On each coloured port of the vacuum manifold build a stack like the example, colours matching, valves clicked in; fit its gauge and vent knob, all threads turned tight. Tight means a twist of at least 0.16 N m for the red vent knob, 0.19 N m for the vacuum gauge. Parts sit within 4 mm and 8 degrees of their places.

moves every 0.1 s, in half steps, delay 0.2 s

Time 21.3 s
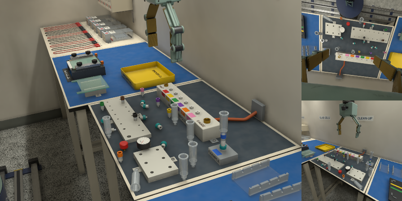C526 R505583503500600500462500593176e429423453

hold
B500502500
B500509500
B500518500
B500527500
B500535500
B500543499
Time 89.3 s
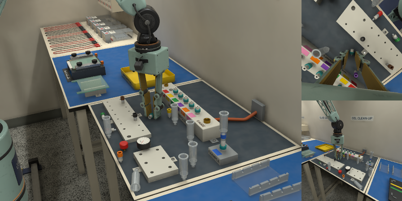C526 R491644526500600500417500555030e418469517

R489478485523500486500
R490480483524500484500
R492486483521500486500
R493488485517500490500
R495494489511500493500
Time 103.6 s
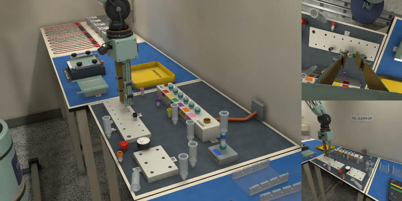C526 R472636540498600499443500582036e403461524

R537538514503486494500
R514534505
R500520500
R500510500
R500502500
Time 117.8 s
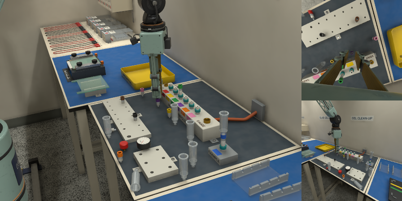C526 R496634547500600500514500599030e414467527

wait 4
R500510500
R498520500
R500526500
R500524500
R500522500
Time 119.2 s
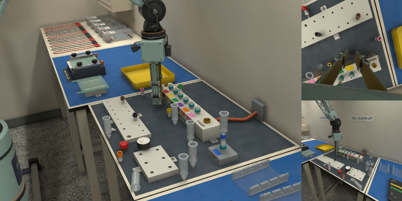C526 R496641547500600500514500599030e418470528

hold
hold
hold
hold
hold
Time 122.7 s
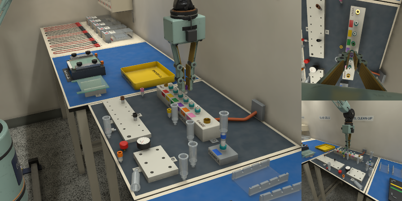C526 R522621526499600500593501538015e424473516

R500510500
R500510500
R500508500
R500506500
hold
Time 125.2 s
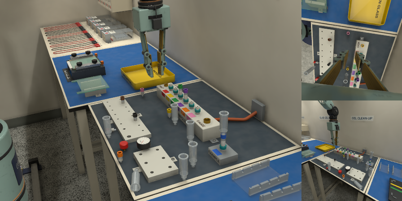C526 R493617558501600498593500537030e403462530

R459554544
R473544529
R484534517
R493524505
R498512502
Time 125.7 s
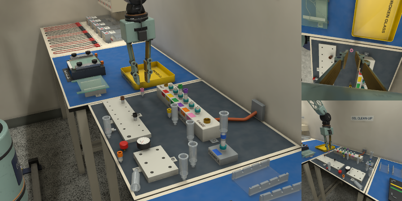C526 R480631573501600499593500538030e403464539

R500504500
hold
hold
hold
hold
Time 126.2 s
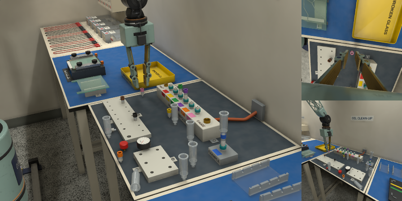C526 R479634574500600500593500537030e405465540

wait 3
R500510502
R502520502
R502526500
R500524500
R498520500
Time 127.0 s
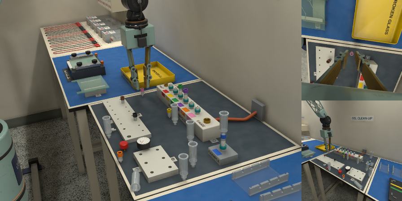C526 R480638574500600500593500537030e407466541

R500516500
R500508500
hold
hold
R500500500500500498482
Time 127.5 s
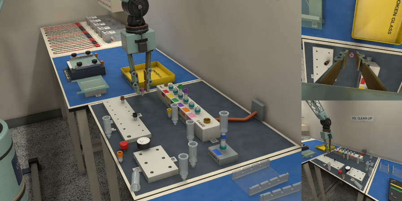C526 R480641574500600500593500537030e409468542

hold
R500500500500500500500
hold
hold
hold
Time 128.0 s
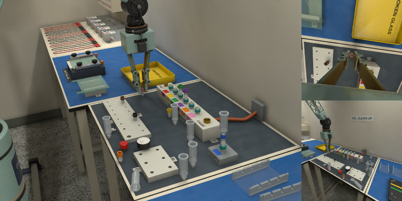C526 R480641574500600500593500537015e409468542

R500500500500500500496
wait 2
R500482498
R502462496
R507436489
R518424478
R530414457
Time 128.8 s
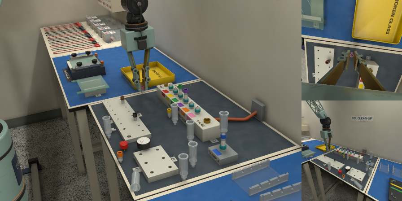C526 R480636573501600500593499538015e404464539

R546418440
R560434424
R569456412
R574474405
R574482403
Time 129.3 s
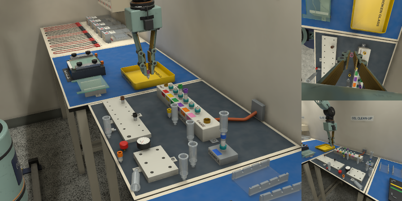C526 R491615558500600502593500538015e401461527

R574492401
R576498401
R576502401
R574506403
R572510407
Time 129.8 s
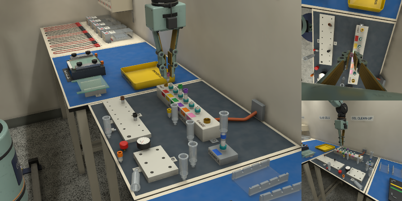C526 R511611532499600502593500538015e413466516

R567514414
R555520429
R542526444
R525530466
R512528485
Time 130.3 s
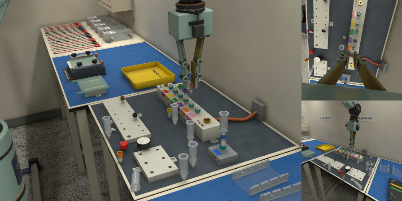C526 R527613510499600502593501538015e424473508

R504518496
R502508498
R500502500
hold
hold
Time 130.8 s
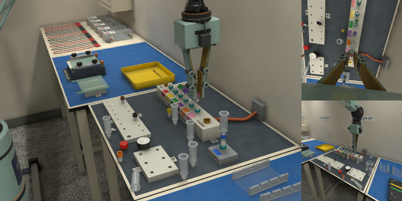C526 R531618506500600500593500538015e428476506

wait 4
R502502500
R502506500
R502510500
R500510500
R500510500
R500508500
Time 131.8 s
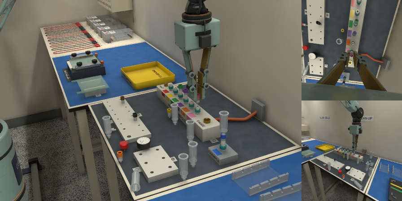C526 R531620506500600500593500537015e429476506

R500508500
R498508500
R500510500
R500510500
R500508500
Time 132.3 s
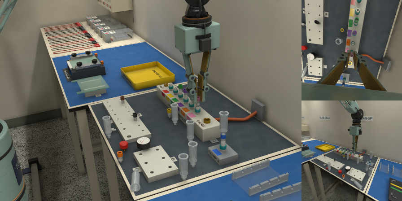C526 R531623506500600500593500537015e430477506

hold
hold
R500500500
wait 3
R500500500500500500510
hold
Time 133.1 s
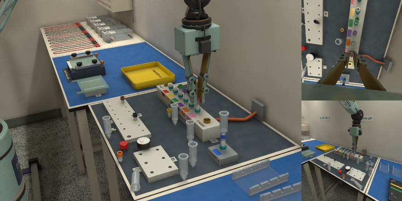C526 R531624506500600500593500537015e430477506

hold
hold
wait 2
R500494500
R498478498
R487466491500504500505
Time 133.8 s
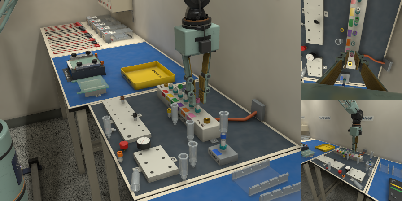C526 R531623506500600500593500537025e430477506

R463462472500510500500
R437468451502516500500
R416476433502524500500
R405488424500530502500
R401496424500534504500
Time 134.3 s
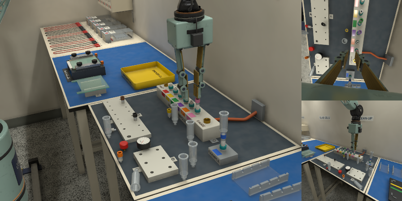C526 R521615498501600501596499529030e417468501

R401500424498538504500
R399504422498540504500
R401508424498540504500
R401516424498538504500
R407526428497536506500
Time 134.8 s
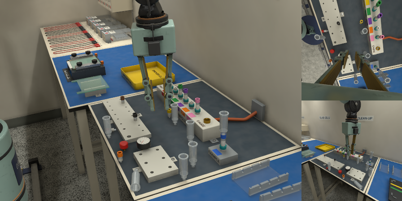C526 R496615479502600501600498498030e401460494

R414542433497532506500
R431554445497526506500
R450558461498518504500
R470556477498512504500
R485546488496506504500
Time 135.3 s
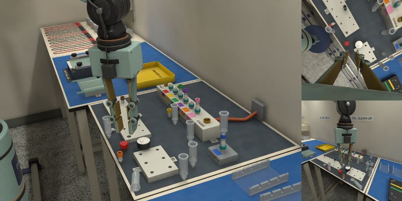C526 R471625460501600501594499465030e392456485

R494532495
R498514498498500502500
R500504498
hold
hold
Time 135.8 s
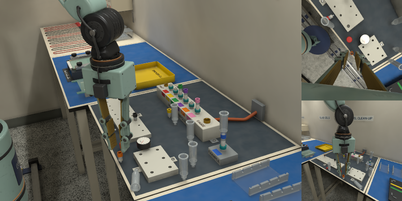C526 R468634458500600500592500461030e396459483

hold
hold
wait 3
R500510500
R498520500
R500526500
